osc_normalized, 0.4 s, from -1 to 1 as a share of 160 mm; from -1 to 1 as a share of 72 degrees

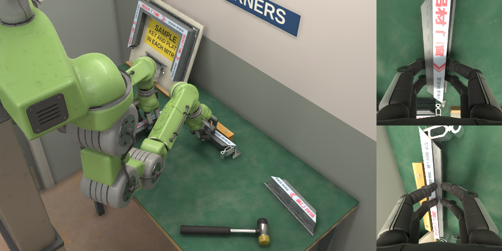R 563 16 54, 44 2 -90, -90 -1 -44, 5, tips 18 -11 147, 18 11 147, -18 9 146, -18 -10 146. L 437 208 29, 0 1 -100, -1 100 1, 14, tips 19 14 145, 18 -16 146, -18 -16 146, -18 14 146. Base. Camera -201 -810 1119, 47 57 -68, 77 -63 0

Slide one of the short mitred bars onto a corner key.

[0.000, 0.003, -0.001, 0.000, 0.000, 0.000, 0.92, 0.000, 0.000, 0.000, 0.000, -0.008, -0.006, 0.000, 0.008, -0.001, 0.000, 0.000, 0.000, 0.037, -0.023, 0.016, 0.002, -0.003, 0.022, 1.00, 0.000, 0.000, 0.000, 0.000, 0.000, 0.000, 0.000, 0.000, 0.000, 0.000, 0.000, 0.000, 0.000, 0.000, 0.000]
